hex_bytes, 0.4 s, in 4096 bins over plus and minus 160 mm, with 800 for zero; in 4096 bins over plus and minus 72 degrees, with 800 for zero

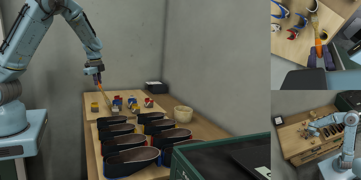R -187 239 963, 14 99 2, -53 9 -84, 16. Camera 416, 1 28 96, 100 -3 0

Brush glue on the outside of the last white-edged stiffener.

87A9B67F77E77E1562FFF
